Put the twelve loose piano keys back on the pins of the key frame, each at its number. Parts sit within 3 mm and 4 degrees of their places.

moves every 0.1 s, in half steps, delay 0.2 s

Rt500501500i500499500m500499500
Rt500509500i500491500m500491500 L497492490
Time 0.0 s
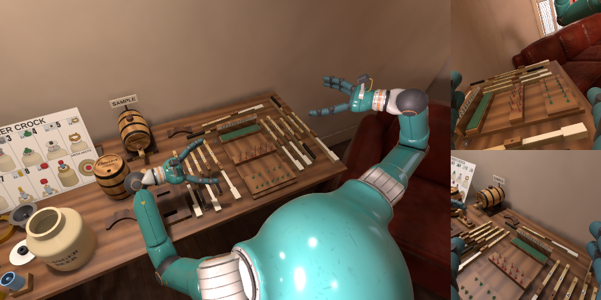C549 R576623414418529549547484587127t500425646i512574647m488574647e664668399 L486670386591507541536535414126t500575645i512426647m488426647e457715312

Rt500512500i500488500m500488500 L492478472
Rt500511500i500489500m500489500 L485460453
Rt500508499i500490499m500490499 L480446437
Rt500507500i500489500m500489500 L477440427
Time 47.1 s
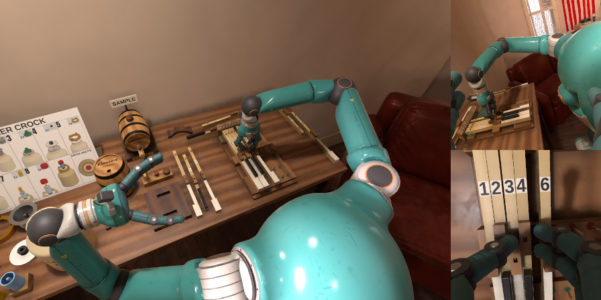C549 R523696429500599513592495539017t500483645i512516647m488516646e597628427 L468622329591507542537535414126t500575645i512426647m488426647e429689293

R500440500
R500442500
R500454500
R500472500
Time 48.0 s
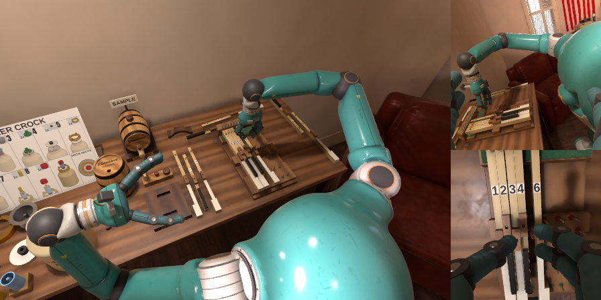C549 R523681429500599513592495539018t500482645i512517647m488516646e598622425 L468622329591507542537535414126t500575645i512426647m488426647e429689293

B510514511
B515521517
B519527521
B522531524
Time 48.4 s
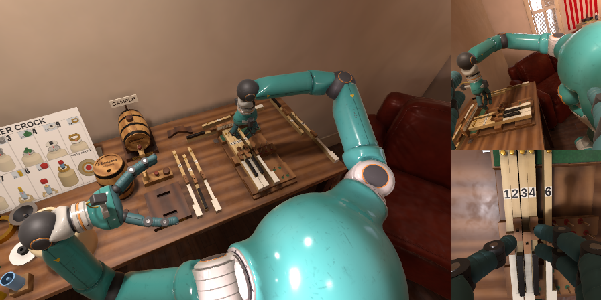C549 R516681429499599513591495541018t500482645i512517647m488516646e593622426 L463621327590507544539535415126t500575645i512426647m488426647e425689292

B524534526
B524534527
B523533526
B522531524
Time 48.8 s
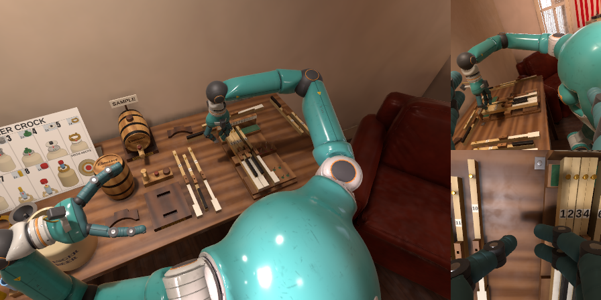C549 R490681427499599513588495547018t500482645i512517647m488516646e568622429 L444622321586507550545535418126t500575645i512426647m488426647e411689284

B519526520
B515520516
B509513511
B504506505
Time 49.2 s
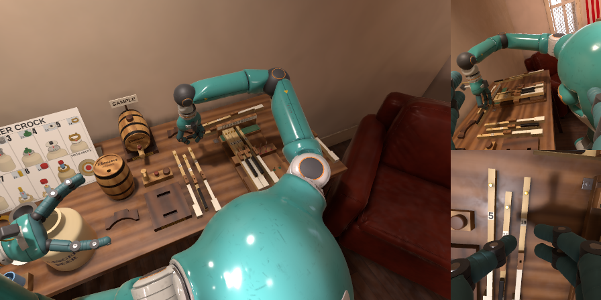C549 R466681423498599513584495553018t500482645i512517647m488516646e543622431 L427622315583507556550535421126t500575645i512426647m488426647e396689274

hold
hold
hold
hold
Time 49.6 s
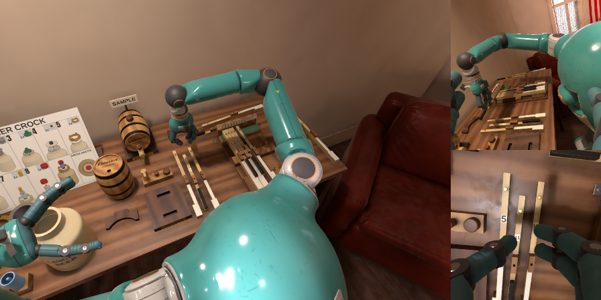C549 R462681422498599513584495554018t500482645i512517647m488516646e536622431 L425622313582507557551535422126t500575645i512426647m488426647e392689272

hold
hold
hold
R511504517500490500500
R524506537502480498500
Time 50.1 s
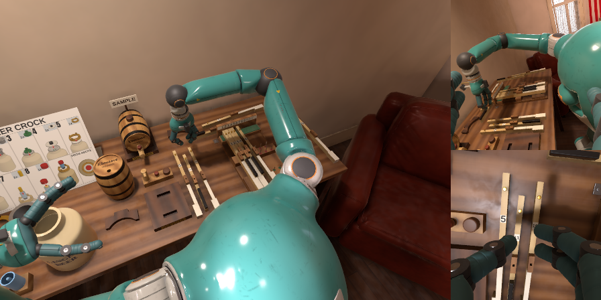C549 R462681422498599513584495554018t500482645i512517647m488516646e536622431 L425622313582507557551535422126t500575645i512426647m488426647e392689272

R540510558502470496500
R549512569502462496500
R553514579502456496500
R555516583502454496500
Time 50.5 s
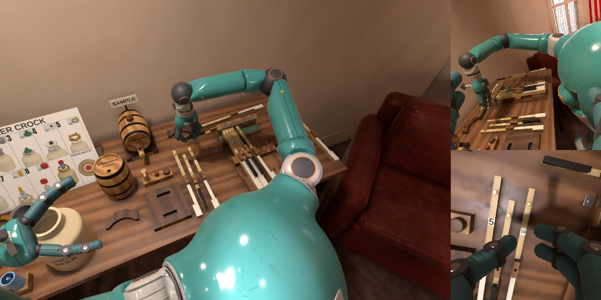C549 R466682429497599513576493565018t500482645i512517647m488516646e542623433 L425622313582507557551535422126t500575645i512426647m488426647e392689272

R556516585502454494500
R556516585504452494500e550508501
R555514583504452496500e550502497
R558514585504452496500
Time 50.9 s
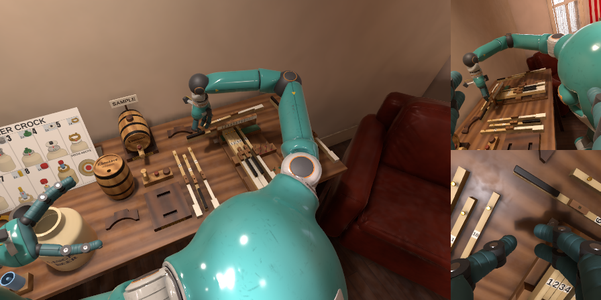C549 R478685446496599513550490586018t500482645i512517647m488516646e555627435 L425622313582507557551535422126t500575645i512426647m488426647e392689272

R558516585504452496500
R556514585504454496500
R555516583504454494500
R555514583504452494500
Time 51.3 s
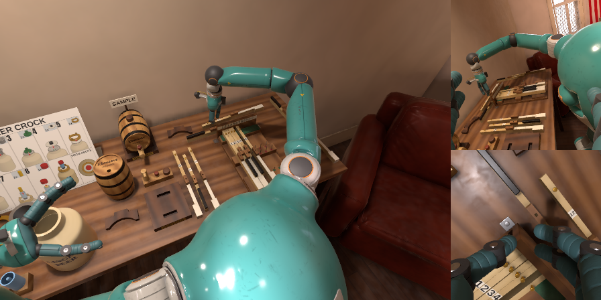C549 R490688465495599514517487598018t500482645i512517647m488516646e565629434 L425622313582507557551535422126t500575645i512426647m488426647e392689272

R556516585504452496500
R556516585504454496500
R553518579504456496500
R544522567502460496500
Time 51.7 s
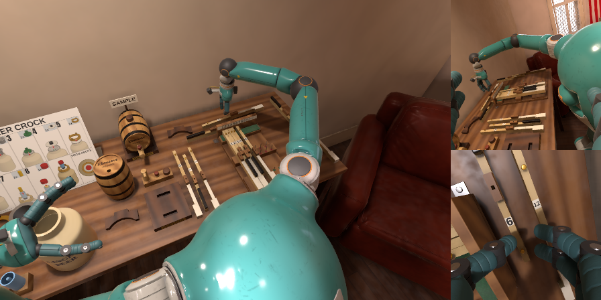C549 R502692483494599514483485597018t500482645i512517647m488516646e569632434 L425622313582507557551535422126t500575645i512426647m488426647e392689272

R527530544502474496500
R511532521502488498500
R504522506
Re502494498
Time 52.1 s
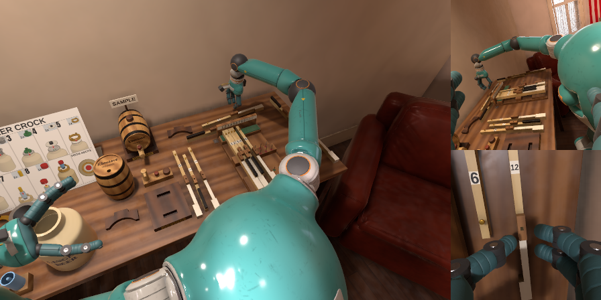C549 R511697497493599513458485589018t500482645i512517647m488516646e567636435 L425622313582507557551535422126t500575645i512426647m488426647e392690272

hold
hold
R498516496
R496528494
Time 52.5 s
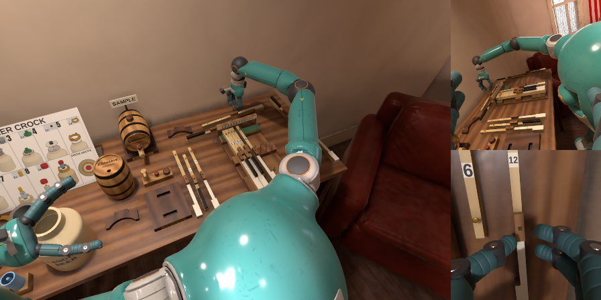C549 R512699497493599514456485589018t500482645i512517647m488516646e567636435 L425621313582507557551535422126t500575645i512426647m488426647e392689272

R496534496500498500500
R498532498
R500528500
R502526500
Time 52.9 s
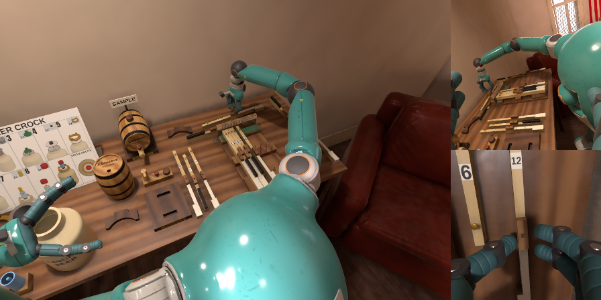C549 R512703497493599513456485589018t500482645i512517647m488516646e567638435 L425622313582507557551535422126t500575645i512426647m488426647e392689272

R500514500
hold
R500500500
hold
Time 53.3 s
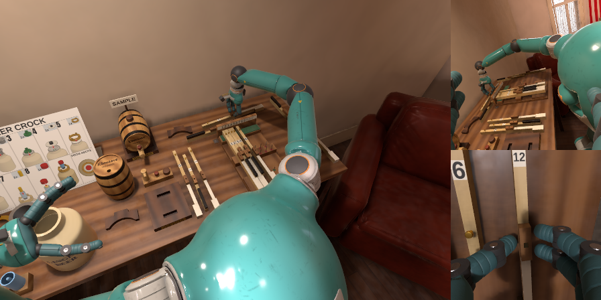C549 R511709497493599513455485588018t500482645i512517647m488516646e567640436 L425622313582507557551535422126t500575645i512426647m488426647e392689272

hold
R500502500
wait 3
Rt500505500i500495500m500495500
hold
Rt500505500i500495500
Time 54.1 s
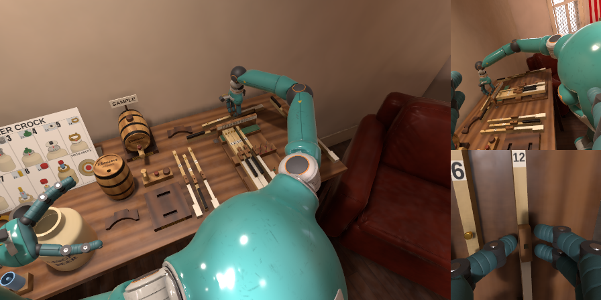C549 R511709497493599513455485588018t500482645i512517647m488516646e567640436 L425622313582507557551535422126t500575645i512426647m488426647e392689272

Rt500505500i500494500m500495500
Rt500503499i500497499m500498499
Rt500507497i500494498m500495498
R502502500t500512494i500491495m500491496
Rt500513494i500490495
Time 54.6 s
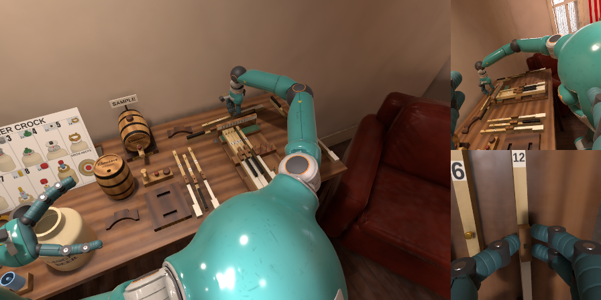C549 R511709497493599513455485588010t500486646i512512648m488512647e567640436 L425622313582507557551535422126t500575645i512426647m488426647e392689272

R500488500t500513494i500489495m500490496
R500468500
R500440500i500490496
R502418498500502500500
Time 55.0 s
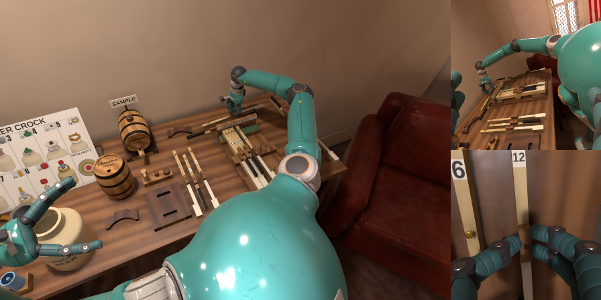C549 R512709496493599513455485588008t500487645i512512646m488512646e567640436 L425622313582507557551535422126t500575645i512426647m488426647e392689272

R507412484500512500500
R520420465498526500500
R533442448498538500500
R542470435498548500500
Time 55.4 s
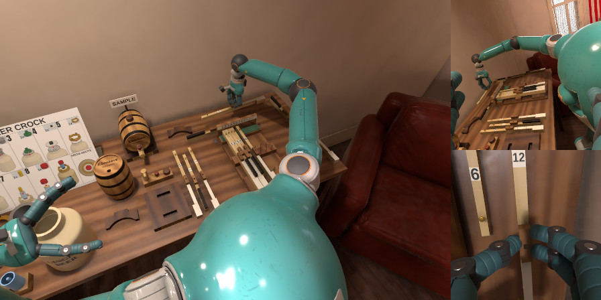C549 R512694495493599514459485590008t500487645i512512646m488512646e569634434 L425622313582507557551535422126t500575645i512426647m488426647e392689272

R544494429498554500500
R543500427496556500500
R543502427496554500500
R544500429496554500500
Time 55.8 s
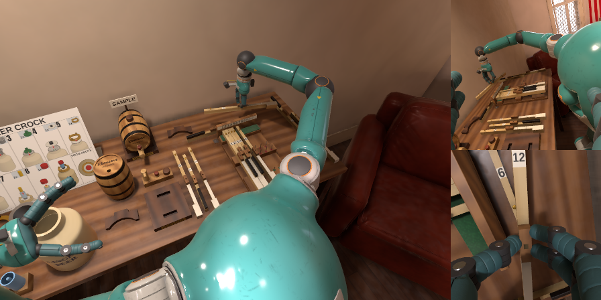C549 R520686482498599515490485598008t500487645i512512646m488512646e582629430 L425622313582507557551535422126t500575645i512426647m488426647e392689272

R544500429496554500500
R544500429496556500500
R544500429498556502500
R544500429498554502500
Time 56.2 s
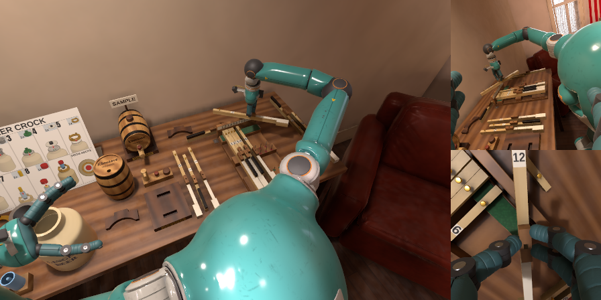C549 R529686469502599513525487596008t500487645i512512646m488512646e594627423 L425622313582507557551535422126t500575645i512426647m488426647e392689272

R546500429496554500500
R544500429496556500500
R542500431496554500500
R540500433496550500500e539500459
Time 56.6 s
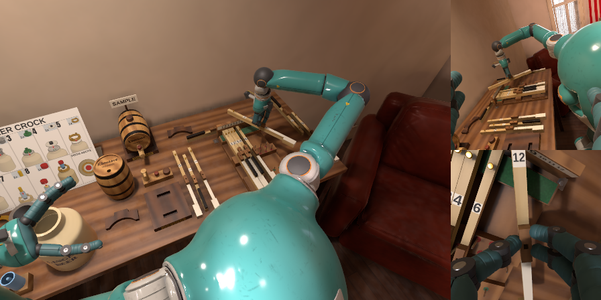C549 R540686451507599510565488575008t500487645i512512646m488512646e604625415 L425622313582507557551535422126t500575645i512426647m488426647e392689272

R534502444498542500500
R524506460498532500500
R515508477498520500500
R505504492
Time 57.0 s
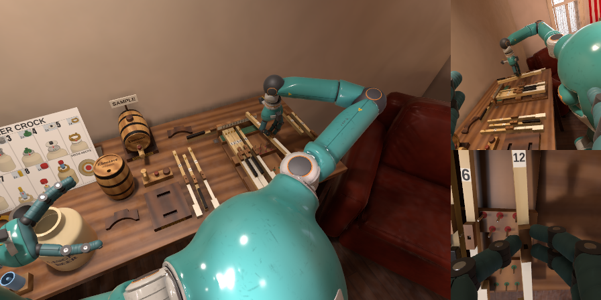C549 R548686438509599506587490548008t500487645i512512646m488512646e612624406 L425622313582507557551535422126t500575645i512426647m488426647e392690272

hold
hold
R500510504502498498500
R500518506504498496500
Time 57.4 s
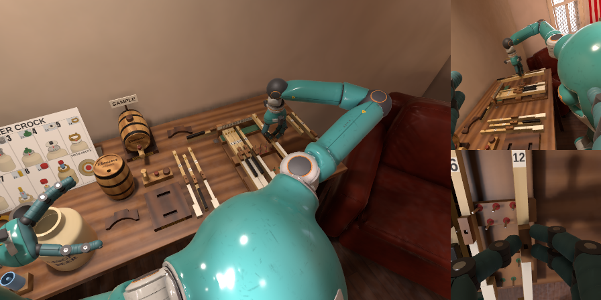C549 R550687435509600504591490540008t500487645i512512646m488512646e614624404 L425622313582507557551535422126t500575645i512426647m488426647e392689272

R500514502
hold
R502500500502500500500
hold
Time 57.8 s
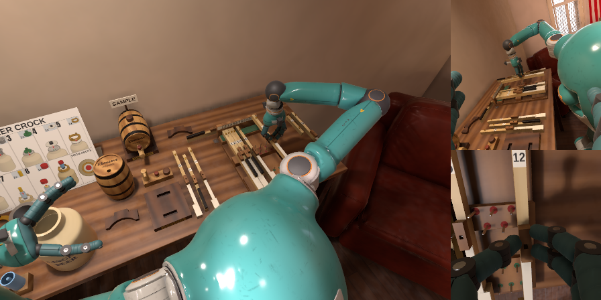C549 R550689435511599506591488540008t500487645i512512646m488512646e613624405 L425622313582507557551535422126t500575645i512426647m488426647e392689272

hold
R500502500
R500506500502500502500
R500510498506500502500
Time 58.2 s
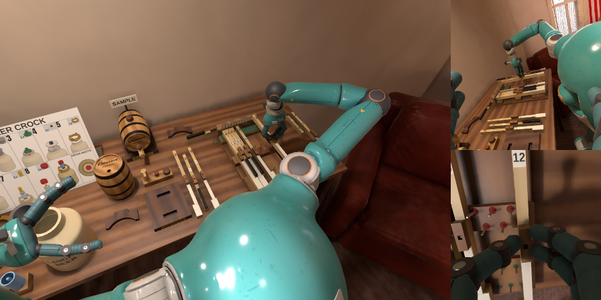C549 R550690435511599506591488540008t500487645i512512646m488512646e613624405 L425622313582507557551535422126t500575645i512426647m488426647e392689272

R500512498508500503500
R500514498
R502516498504500502500
R502518500
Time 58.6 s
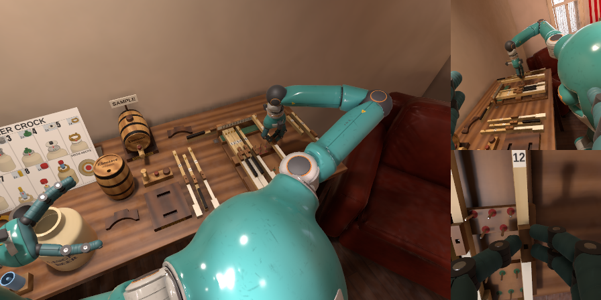C549 R550692435509599510591488540008t500487645i512512646m488512646e614624404 L425622313582507557551535422126t500575645i512426647m488426647e392689272

R500520500
R500520500
R500516500502500502500
hold
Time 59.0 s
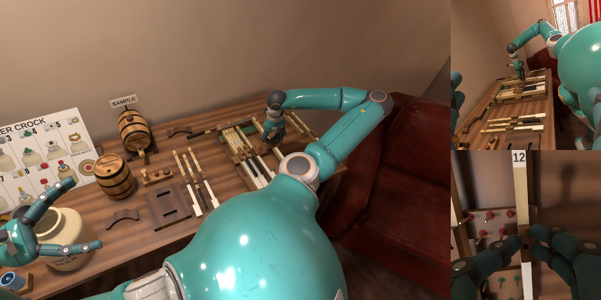C549 R550696435509599512591487540008t500487645i512512646m488512646e615624404 L425622313582507557551535422126t500575645i512426647m488426647e392689272

hold
hold
R500500500t500510496i500492497m500492497
Rt500503499i500497499m500497499
Rt500499500i500501500m500501500
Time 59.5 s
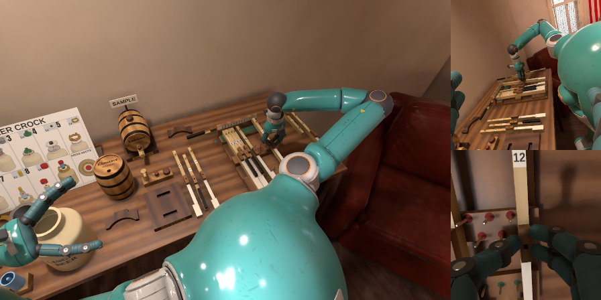C549 R550698435508599512591488539008t500487645i512512646m488512646e615624403 L425622313582507557551535422126t500575645i512426647m488426647e392689272

Rt500498500i500502500m500502500
Rt500497500i500504500m500504500
hold
hold
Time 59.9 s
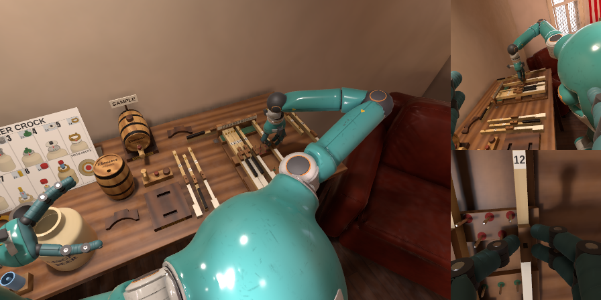C549 R550698435508599512591488539012t500485646i512513647m488513646e615624403 L425622313582507557551535422126t500575645i512426647m488426647e392689272

hold
R500496500t500499500i500501500m500501500
R500480500
R496460502500504500500
R479446513500516498500
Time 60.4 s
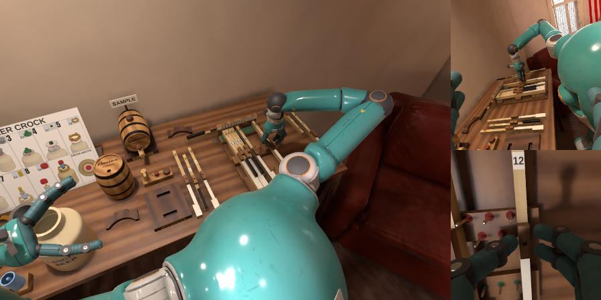C549 R550697435508599512591488539016t500483646i512516647m488516646e615624403 L425622313582507557551535422126t500575645i512426647m488426647e392689272

R455444525498530496500
R430464541494548492500
R415486550492560493500
R409500554494564492500e389510585
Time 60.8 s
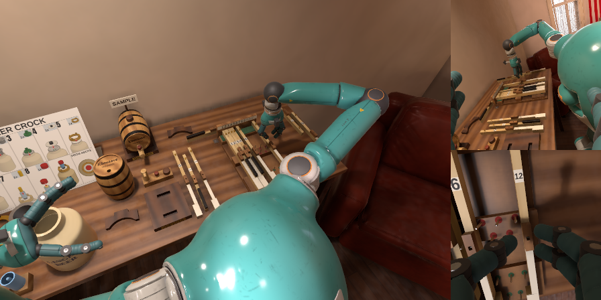C549 R546687438510599511595487529017t500482646i512517647m488516646e611624408 L425622313582507557551535422126t500575645i512426647m488426647e392689272

R409500554494564492500
R409498554494564492500
R411502554494564492500
R411502554495564492500
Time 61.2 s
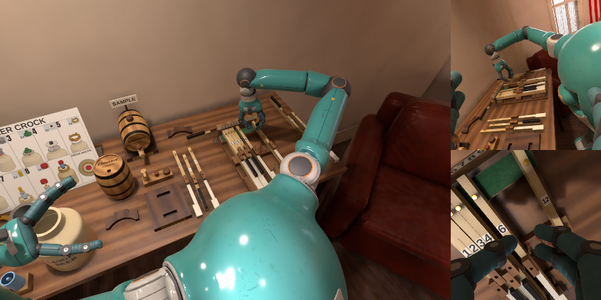C549 R527685448518598498597482485018t500482646i512517647m488516646e588626426 L425622313582507557551535422126t500575645i512426647m488426647e392689272

R413500554495564492500
R415500552495562492500
R419502551496558494500
R425510547496554494500
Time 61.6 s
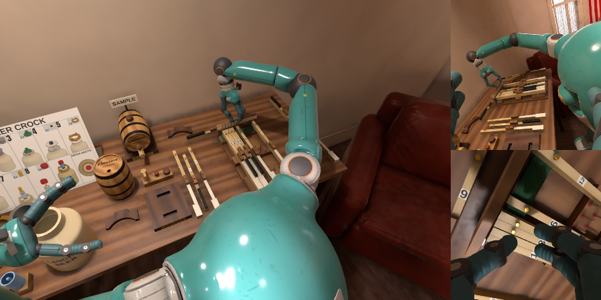C549 R508685459520597484578474444018t500482646i512517647m488516646e563630435 L425622313582507557551535422126t500575645i512426647m488426647e392689272

R435522542496548494500
R448540533498538496500
R471562520500522498500
R489570511502510500500
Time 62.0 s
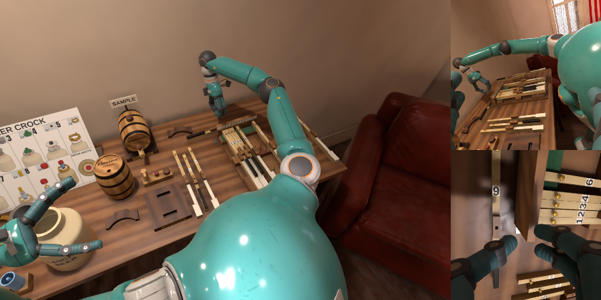C549 R492688468516595472549468419018t500482646i512517647m488516646e538635435 L425622313582507557551535422126t500575645i512426647m488426647e392689272

R498558506
R498538502
R500518500500500500500
hold
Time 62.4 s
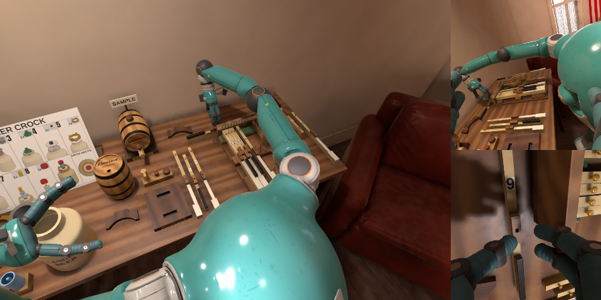C549 R488701471514594470539467414018t500482646i512517647m488516646e531642434 L425622313582507557551535422126t500575645i512426647m488426647e392689272

hold
hold
hold
R500514500
R502530500
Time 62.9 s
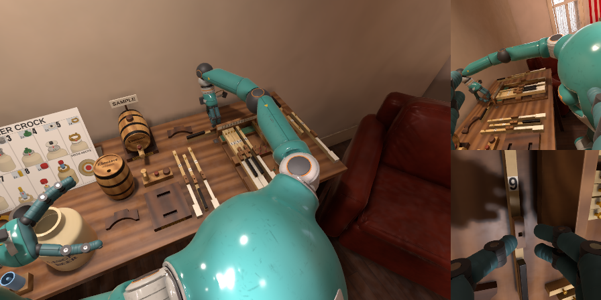C549 R488703471514594470539467414018t500482646i512517647m488516646e531644434 L425622313582507557551535422126t500575645i512426647m488426647e392689272

R502538500
R502532500
R500520500
hold
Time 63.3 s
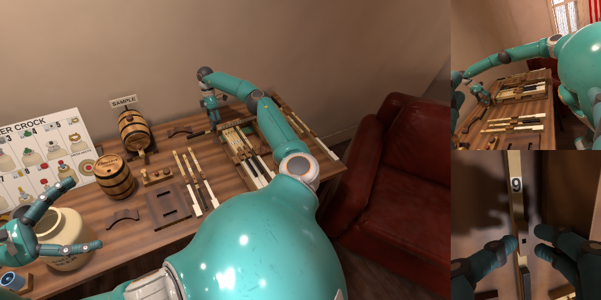C549 R488708471514594470539467414018t500482646i512517647m488516646e531646434 L425622313582507557551535422126t500575645i512426647m488426647e392689272

hold
hold
Rt500505500i500495500m500496500
hold
Rt500505500i500495500m500496500
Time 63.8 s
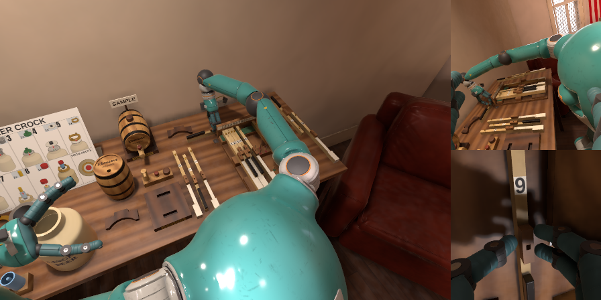C549 R488711471514594470539467414017t500482646i512517647m488516646e531647434 L425622313582507557551535422126t500575645i512426647m488426647e392689272

Rt500501500m500495500
Rt500504498i500497498m500498499
Rt500509496i500493497m500495498
Rt500514494i500490496m500492496
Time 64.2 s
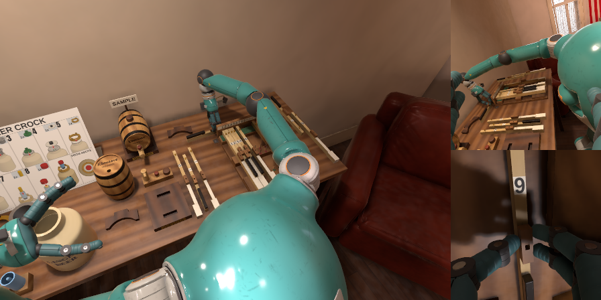C549 R488710471514594470540467414011t500485646i512513647m488513647e531647434 L425622313582507557551535422126t500575645i512426647m488426647e392689272

Rt500514494
R500488500m500491497
R500468500
R500442500
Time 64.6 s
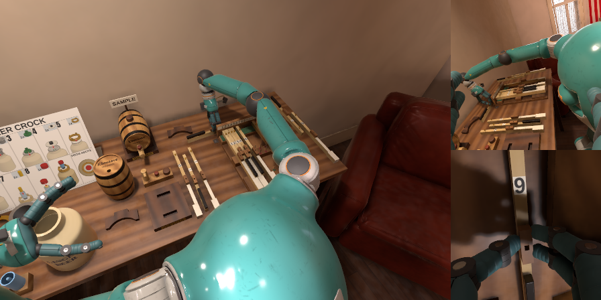C549 R488710471514594470539467414008t500487645i512512646m488512646e531647434 L425622313582507557551535422126t500575645i512426647m488426647e392689272

R500420500
R502406500
R502400498500498500500
R511418487500484502500e522448497
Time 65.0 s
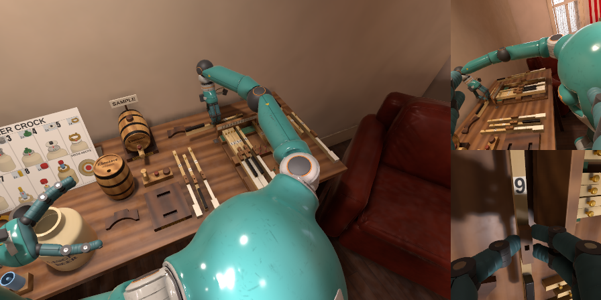C549 R488697471514595470540467414008t500487645i512512646m488512646e532642434 L425622313582507557551535422126t500575645i512426647m488426647e392689272

R524448468500466504500
R539478455500452504500
R543494451502448504500
R541498451502446504500
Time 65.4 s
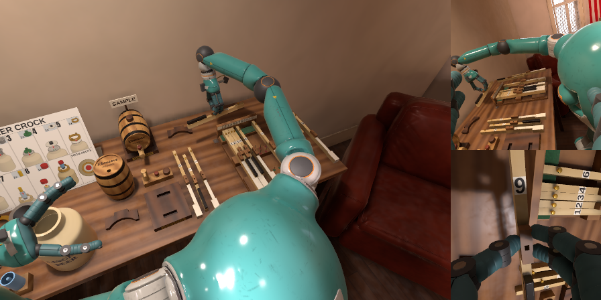C549 R492682467517595473554469422008t500487645i512512646m488512646e537631434 L424622313582507557551535422126t500575645i512426647m488426647e392689272

R541498449500446504500
R541500449500446506500
R541500449500448506500
R543500449500448504500
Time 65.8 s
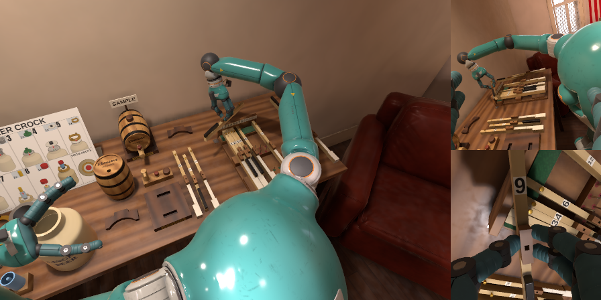C549 R501682457522596483581472449008t500487645i512512646m488512646e554628435 L425622313582507557551535422126t500575645i512426647m488426647e392689272

R541500449500446504500
R541500451500446506500
R543500451500446506500
R543500449500448504500
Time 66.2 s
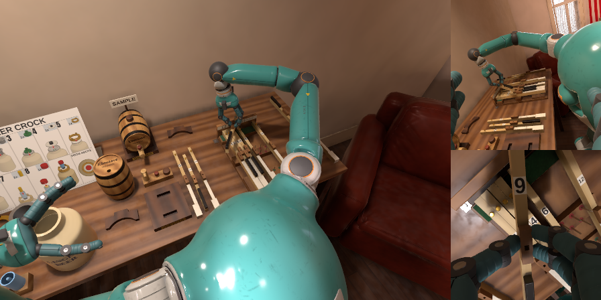C549 R510682446523597494596476484008t500487645i512512646m488512646e568627433 L425622313582507557551535422126t500575645i512426647m488426647e392689272

R543500449502448504500
R551500459502450504500
R568500474500456504500
R580506495498470502500
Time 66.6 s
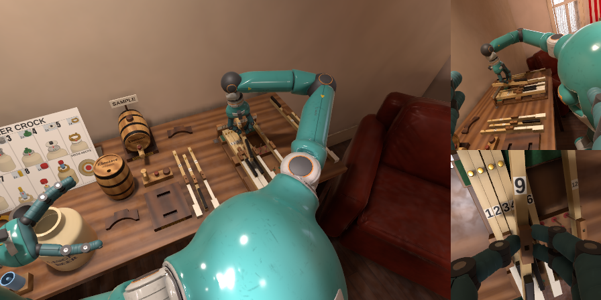C549 R519682436520598504595480522008t500487645i512512646m488512646e581626429 L425622313582507557551535422126t500575645i512426647m488426647e392689272

R583516515498486502500
R563528520
R533536512
R508532505
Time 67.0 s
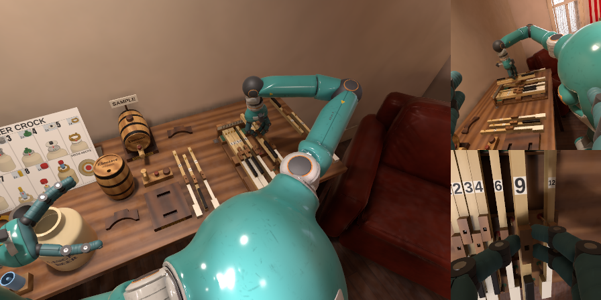C549 R536684436517598507590482540008t500487645i512512646m488512646e598625420 L425622313582507557551535422126t500575645i512426647m488426647e392689272

hold
hold
hold
R500508498504502500500
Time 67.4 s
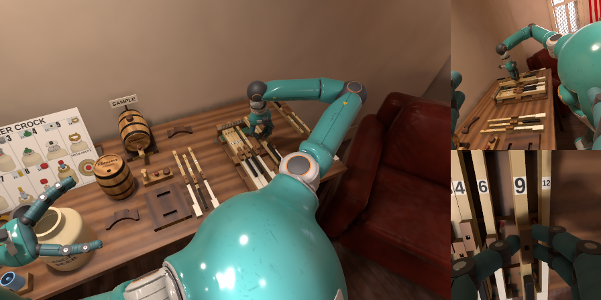C549 R538689437517598507590482540008t500487645i512512646m488512646e601625418 L425622313582507557551535422126t500575645i512426647m488426647e392689272

R500516498508502499500
R500516498508502501500
R502514498506500504500
R502514498506500504500
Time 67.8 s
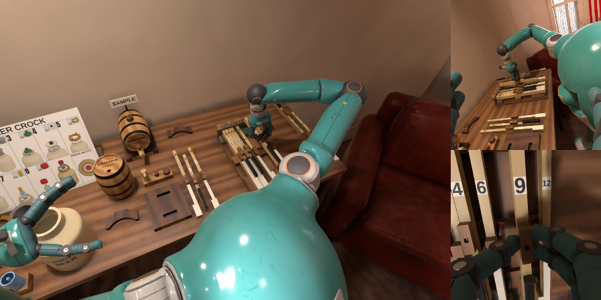C549 R538691437517598510590480538008t500487645i512512646m488512646e601625418 L425622313582507557551535422126t500575645i512426647m488426647e392689272

R500516498
R500516500
R500516500502500500500
R500514498506500502500
